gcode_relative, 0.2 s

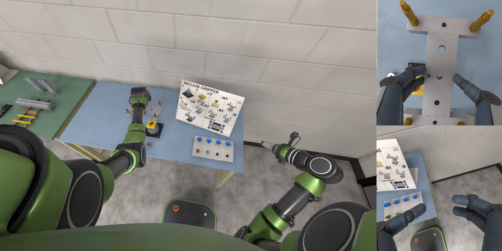R 442 -331 331, 59 -13 -80, -20 -98 1, 44, tips 0 -31 129, 12 30 131, -12 30 131. L 669 411 160, -1 24 -97, 100 0 -1, 49, tips 0 34 144, 12 -33 146, -12 -33 146. Base. Camera 100 10 969, 51 9 -85, 18 -98 0

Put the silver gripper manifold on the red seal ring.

T1 G91 G1 X0.0 Y-1.6 Z-0.5 A0.0 B0.0 C0.0 S43.7
T2 G91 G1 X0.0 Y-1.4 Z0.6 A0.0 B0.0 C0.0 S34.7
M100 (base) -16.9 -37.6 0.0
